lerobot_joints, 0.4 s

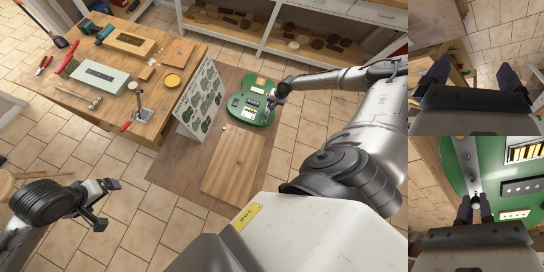R joints 15 88 -64 86 91 -42 62, 280 -652 95, 0 0 -100, 91 42 0, 18. L joints 62 56 -67 128 77 -99 68, 400 239 315, 0 0 -100, 0 100 0, 94. Torso joints 416. Base. Camera 201 -36 808, 26 -23 -94, -66 -75 0
{"right_j1.pos": 15.4, "right_j2.pos": 88.3, "right_j3.pos": -63.6, "right_j4.pos": 86.5, "right_j5.pos": 91.3, "right_j6.pos": -41.6, "right_j7.pos": 62.2, "right_grip.pos": 19, "left_j1.pos": 61.9, "left_j2.pos": 55.9, "left_j3.pos": -67.0, "left_j4.pos": 128.3, "left_j5.pos": 77.4, "left_j6.pos": -98.8, "left_j7.pos": 68.3, "left_grip.pos": 100, "t1.pos": 416.2, "forward.pos": 0.0, "left.pos": 0.0, "turn_left.pos": 0.0}

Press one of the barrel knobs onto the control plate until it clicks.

{"right_j1.pos": 15.4, "right_j2.pos": 86.3, "right_j3.pos": -63.5, "right_j4.pos": 82.6, "right_j5.pos": 92.9, "right_j6.pos": -41.7, "right_j7.pos": 58.7, "right_grip.pos": 0, "left_j1.pos": 61.9, "left_j2.pos": 55.9, "left_j3.pos": -67.0, "left_j4.pos": 128.3, "left_j5.pos": 77.4, "left_j6.pos": -98.8, "left_j7.pos": 68.3, "left_grip.pos": 100, "t1.pos": 416.2, "forward.pos": -0.1, "left.pos": -0.1, "turn_left.pos": 0.0}
